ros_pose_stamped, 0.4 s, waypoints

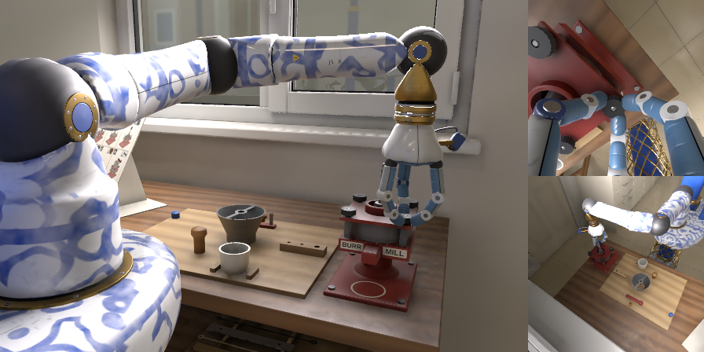R 457 -317 131, 0 0 -100, -95 -30 0, 17, tips 0 -19 145, 12 9 145, -12 10 145. Camera -244 -387 352, 89 41 -23, 42 -91 0
pose: {position: {x: 0.4567, y: -0.3169, z: 0.1315}, orientation: {x: 0.806, y: -0.592, z: -0.002, w: 0.000}}
gripper: {position: 0.0174}
thumb: {thumb_x: 0.0000, thumb_y: -0.0192, thumb_z: 0.1454}
index: {index_x: 0.0123, index_y: 0.0087, index_z: 0.1447}
middle: {middle_x: -0.0119, middle_y: 0.0103, middle_z: 0.1453}

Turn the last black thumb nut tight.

pose: {position: {x: 0.4585, y: -0.3159, z: 0.1312}, orientation: {x: 0.739, y: -0.674, z: -0.001, w: 0.000}}
gripper: {position: 0.0028}
thumb: {thumb_x: 0.0000, thumb_y: 0.0019, thumb_z: 0.1336}
index: {index_x: -0.0057, index_y: -0.0003, index_z: 0.1337}
middle: {middle_x: 0.0041, middle_y: -0.0185, middle_z: 0.1264}
